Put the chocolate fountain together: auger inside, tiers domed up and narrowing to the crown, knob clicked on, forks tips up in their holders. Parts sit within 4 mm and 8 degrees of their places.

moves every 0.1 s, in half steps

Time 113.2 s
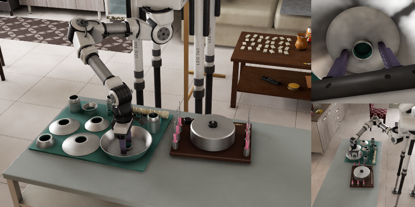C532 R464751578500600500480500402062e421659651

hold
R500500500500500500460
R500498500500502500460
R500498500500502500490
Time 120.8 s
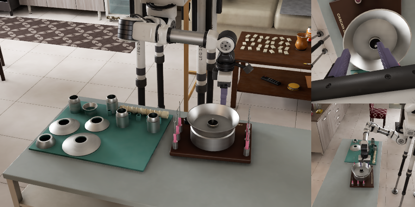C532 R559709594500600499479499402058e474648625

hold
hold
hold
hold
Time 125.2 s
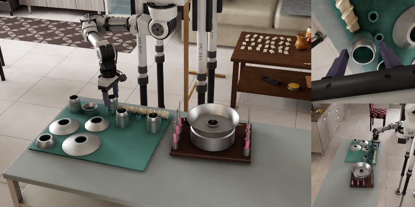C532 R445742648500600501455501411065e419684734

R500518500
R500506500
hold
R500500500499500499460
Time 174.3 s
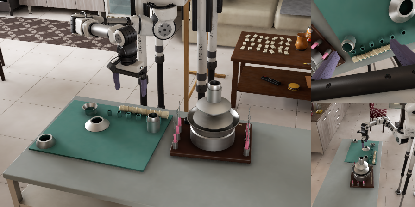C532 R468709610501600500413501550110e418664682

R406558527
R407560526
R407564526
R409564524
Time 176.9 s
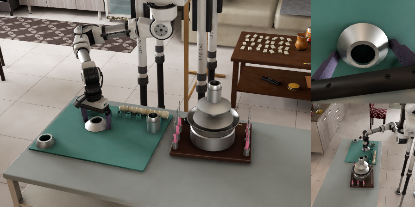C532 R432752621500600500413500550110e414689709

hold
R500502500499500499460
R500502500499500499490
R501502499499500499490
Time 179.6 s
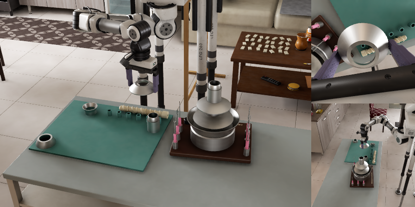C532 R485700605500600500414500550102e424654670

R597456473
R597458473
R598460471e561482423
R600462473e565488424
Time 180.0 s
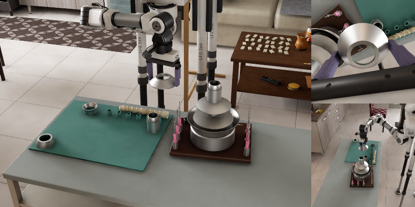C532 R506691599500600500414500550102e436647655

R600466473e571482430
R600468473e576474437
R601470471e580476441
R601474471
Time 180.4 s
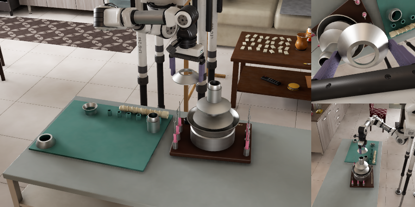C532 R527684593500600500414500550102e452643641

R600478473
R588486476
R574496479
R549522486
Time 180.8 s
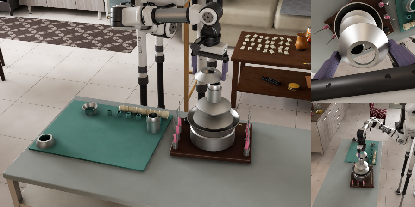C532 R545681588500600500414500550102e468640632

R527544492
R508548497
R500536500
R499520501
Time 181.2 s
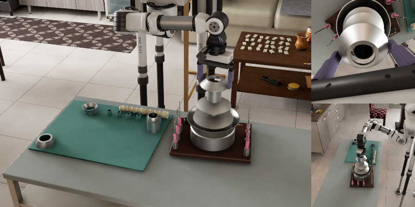C532 R549689587500600500414500550102e470643629

R500506500
hold
hold
R500502500
R500506503
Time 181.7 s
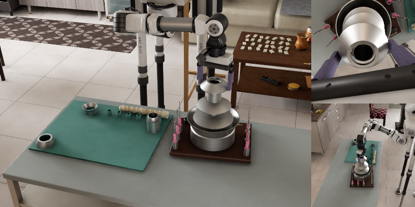C532 R549691587500600500414500550102e470644629

R500510503
R500514500
R500518500
R500522500
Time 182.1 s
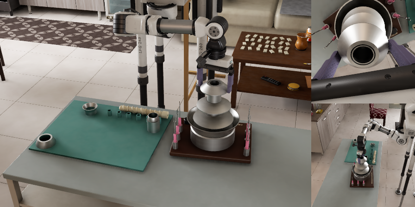C532 R549693587500600500414500550102e469645629

R500522500
R499518499
R499510499
R500506500
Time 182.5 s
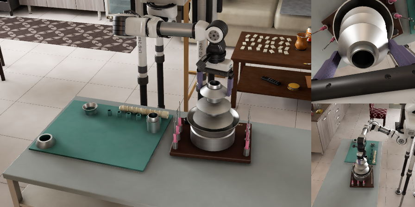C532 R549697587500600500414500550102e469646628

hold
hold
R500506500500500500510
hold
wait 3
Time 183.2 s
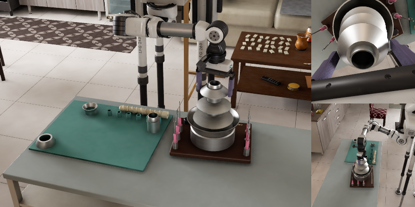C532 R549698587500600500414500550110e469646628

hold
R500490500
R500472500
R500448500501502499500
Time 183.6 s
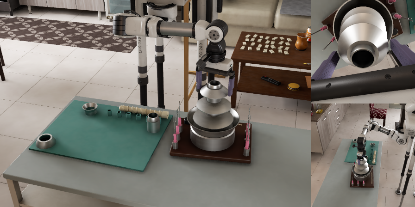C532 R549695587500600500414500550110e469645629

R499428501501504499500e507476507
R486430509504510498491
R468450522507516496500
R446478537510524493481
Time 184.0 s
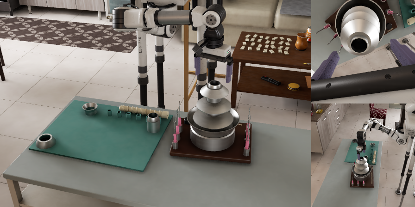C532 R546682589502600502417500556106e467641632

R425504551511528491500
R414520560514532491489
R409528563514534488500
R409532563514536488490
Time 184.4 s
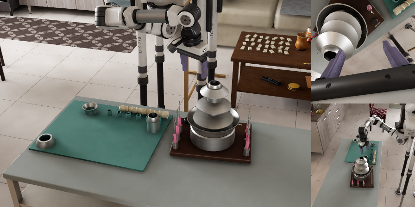C532 R529685601511599509432501573081e448643644

R410536561512536487500e401542585
R413538561511534485489e408546592
R414542560511534485500e413550602
R414544557509536487490e422552610
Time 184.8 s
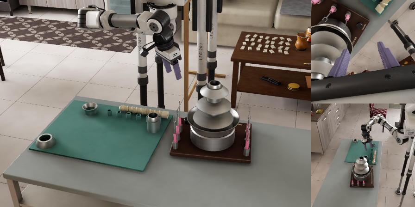C532 R513692612522597512450501587060e428652663

R416548555508536486500
R417550554507534484491
R421554552507534484500
R422556551504534484500
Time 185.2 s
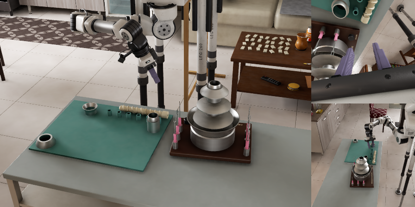C532 R493703625537592508477501597040e416664690

R422558548504534484500
R422560548502534483500e493574636
R424564546501534484500e509578634
R425566545501534484500
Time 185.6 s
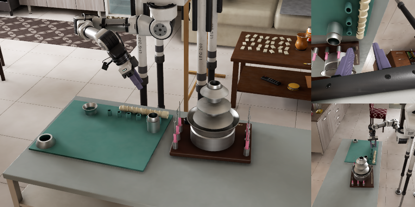C532 R477716635549587498502501600040e415680719

R426568544499534483500
R432568538498534485500
R444572530498532487500
R465566520498524490500
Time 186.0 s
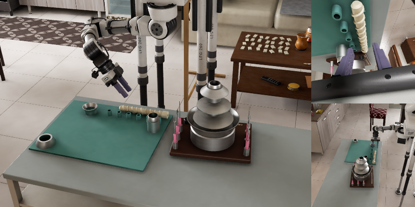C532 R463731644557581484526500596040e423693742

R485550508498514496500
R494530500
R499514499500502500500
R500504500500500500500
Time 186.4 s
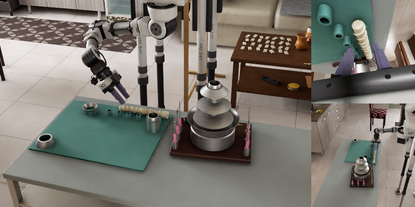C532 R461738644558579480533500594040e426698747

hold
hold
R500486500502500504500
R499472501503500508500
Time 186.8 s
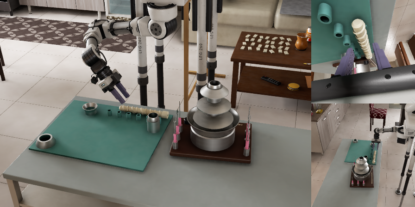C532 R461737645556580480533500595040e426697746

R500466500505500513500e487466488
R499472499505500515500e487468485
R499498499505500515500
R499526499506500514500
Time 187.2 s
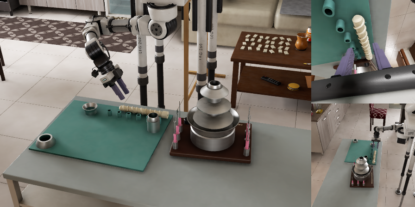C532 R461733644549586483533500595040e423690744

R500536500505500510500
R500532500502500507500
R500518500
R500506500
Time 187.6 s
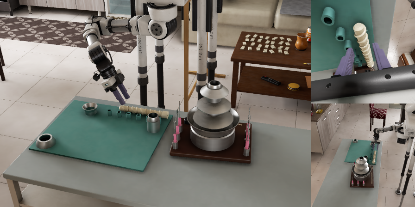C532 R461739644544589485532500595040e422690743

hold
hold
R500512500
R500526500
R500538500
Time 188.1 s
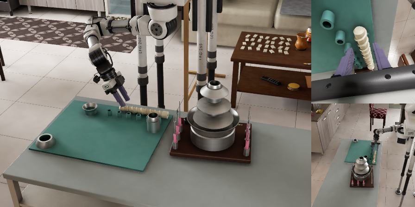C532 R461742644544589485532500595040e423691743

R500544500
R500540500
R500530500
R499516499
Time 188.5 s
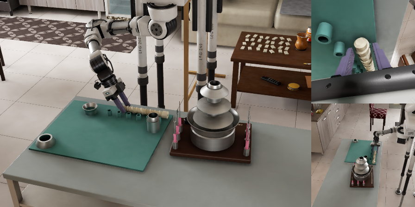C532 R461750644544589485532500595040e423695743

hold
R500500500
R500500500500500500460
hold
hold
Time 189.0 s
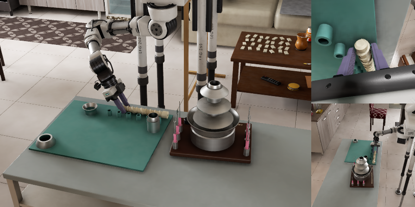C532 R461750644544589485532500595030e423695743

hold
hold
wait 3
R500484500e500496500
R500466500500496503500e496486493
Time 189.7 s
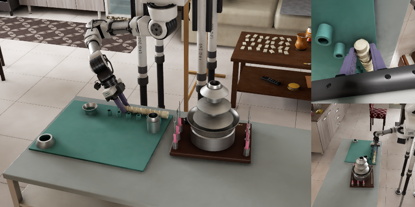C532 R461749644544589485532500595029e423695743

R503444500502486510500e484460477
R507428498505476515500e474442454
R517418494506470520500e470432442
R524418486506470522500e471426426
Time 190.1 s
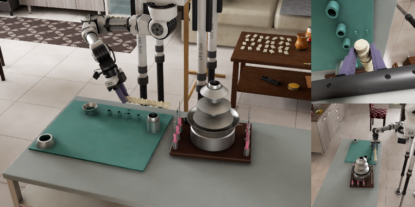C532 R462737644537592492521500598029e419684735

R533424479504470523500
R542428473501468523500
R547430470501468523500
R548432469501468523500
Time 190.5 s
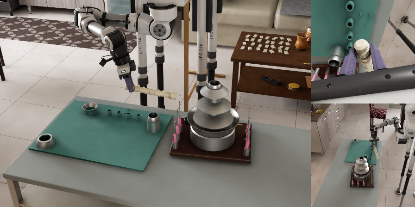C532 R470719638519598502495499600029e415668716

R548434466498468523500
R548434466496468521500
R548434463495470523500e522434406
R548434463495470523500e529438407
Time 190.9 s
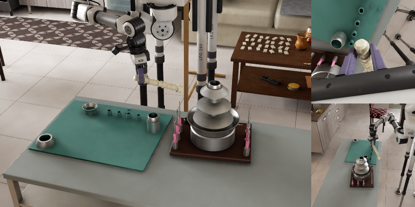C532 R481705631502600502473498596029e418653695

R548434463494468521500
R550434462491468522500
R552434461489470520500
R552434461489470520500
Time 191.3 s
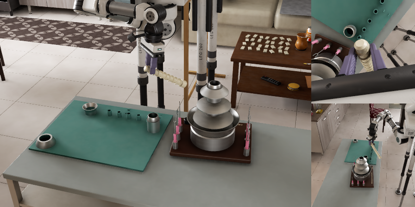C532 R490693624487599496454497589029e427639679

R552434459488468519500e549468430
R552434459487468520500e546486425
R554436457485468519500e549478436
R555436456484468518500e554462454
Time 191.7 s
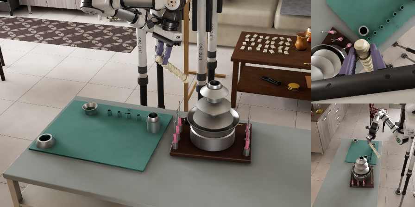C532 R502678614474595482434496575029e437633664

R557434457484468518500e555458464
R557434457482468516500e552478456
R558436456481468515500e548494449
R559438454481470512500e547490459
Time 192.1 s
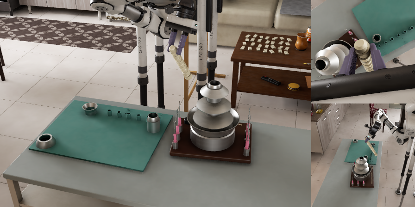C532 R514664605469588463419496558029e448628655

R561436455481470512500e549476474
R561434455478468512500e546478480
R562436454478468512500e542488476
R563438453478468509500e540496472
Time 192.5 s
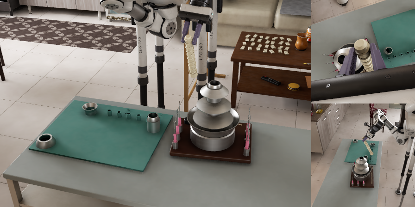C532 R525652596471580447409495541029e458624649

R565438454478468506500e539498473
R565438457478468506500e533504473
R562440460478470506500e533518465
R555450464480474504500e527520468
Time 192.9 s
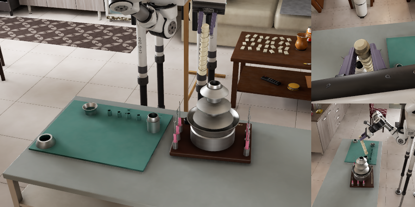C532 R540637586482567428402494518029e466625643

R543476472485480502500e515516478
R530500479487484502500e505526477
R518520489492490500500e499540472
R507526496496494499500e494536478
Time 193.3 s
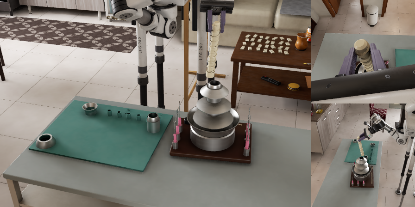C532 R547636581490560421400494507029e468630637

R501518499
R499506501
hold
hold
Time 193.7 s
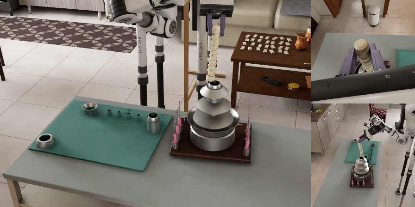C532 R547638581492559420400494506029e467633636

R502500504496500499500
R505498513489500498500
R505498518483500495500
R505500518483500495500
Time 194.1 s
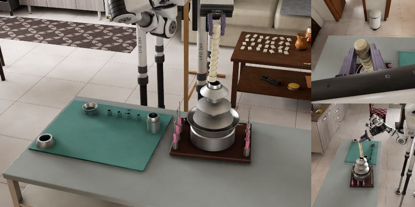C532 R548638583493554416400496506029e466633637

R502502513486500495500
R502506507490500496500
R502508504494500497500
R500506500
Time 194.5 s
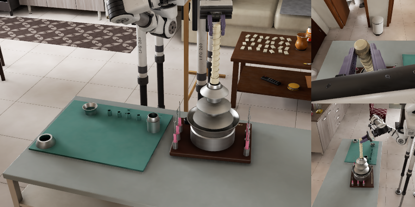C532 R549639585494547412400500507029e464633637

R500506500
R500510500
R500526500
R500542500
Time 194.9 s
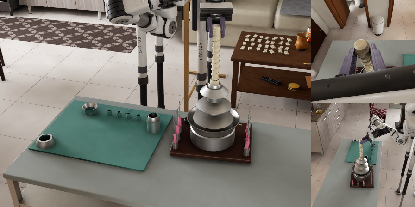C532 R549641585494547412400500507029e464634637

R500560500
R500572500
R500576500
R500578500
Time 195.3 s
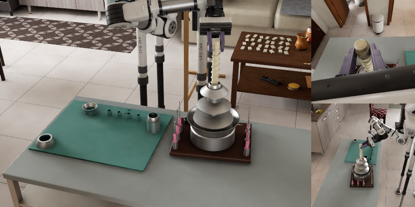C532 R549654585494546412400500506029e462639635

R500578500
R500574500
R499560501
R500546503
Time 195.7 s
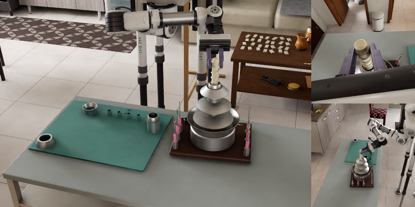C532 R549671585494546412400500506029e462645633

R501530501
R500516500
R500508500
R500504500
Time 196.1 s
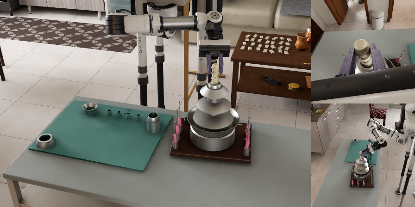C532 R549676585494547412400500506029e462646632

R500502500
hold
hold
R500502500
R500506500
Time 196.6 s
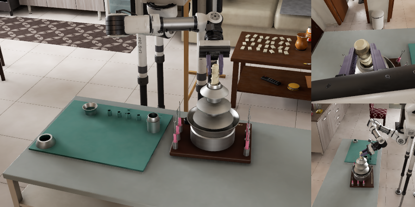C532 R549677585494547412400500506029e462647632

R500508500
R500508500
R499508501
R500510503
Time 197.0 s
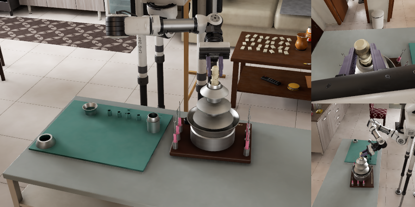C532 R549678585494547412400500506029e462647632

R500510500
R500510500
R500506500
hold
